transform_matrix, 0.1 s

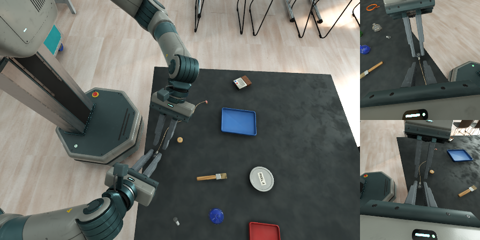R 530 -325 862, 22 71 -67, 96 -29 0, 19. L 544 -278 857, -19 -64 -74, -96 30 -1, 23. Camera 620 -457 1466, -3 41 -91, 99 13 2
right matrix: 0.196 0.957 0.216 0.530 0.639 -0.291 0.712 -0.325 0.744 -0.001 -0.669 0.862; gripper: 0.019
left matrix: -0.224 -0.955 -0.192 0.544 -0.709 0.295 -0.641 -0.278 0.669 -0.007 -0.743 0.857; gripper: 0.023

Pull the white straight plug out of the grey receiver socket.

right matrix: 0.196 0.957 0.216 0.531 0.640 -0.291 0.711 -0.325 0.743 -0.001 -0.669 0.861; gripper: 0.000
left matrix: -0.224 -0.956 -0.192 0.543 -0.709 0.295 -0.641 -0.283 0.669 -0.007 -0.743 0.852; gripper: 0.020
